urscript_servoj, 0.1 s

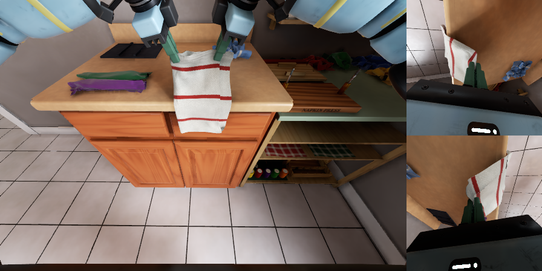R joints 141 17 -75 71 90 -88 -39, 650 -40 1024, 35 27 -90, -93 -4 -37, 2. L joints 140 22 -74 76 89 -90 -41, 644 77 1022, 35 -26 -90, 93 -6 37, 2. Torso joints 259. Base. Head 0 49. Camera 236 0 1157, 66 0 -75, 0 -100 0
servoj([2.4680, 0.2897, -1.3152, 1.2362, 1.5675, -1.5338, -0.6774]) # right
rq_move(250) # right
servoj([2.4444, 0.3851, -1.2851, 1.3242, 1.5609, -1.5668, -0.7095]) # left
rq_move(250) # left
set_torso([0.259])
set_base([0.000, 0.000, 0.0000])
set_head([0.0007, 0.8484])

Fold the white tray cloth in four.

servoj([2.4620, 0.2406, -1.3141, 1.1092, 1.5671, -1.5366, -0.7542]) # right
rq_move(253) # right
servoj([2.4409, 0.3437, -1.2878, 1.2207, 1.5525, -1.5646, -0.7646]) # left
rq_move(254) # left
set_head([0.0027, 0.8480])
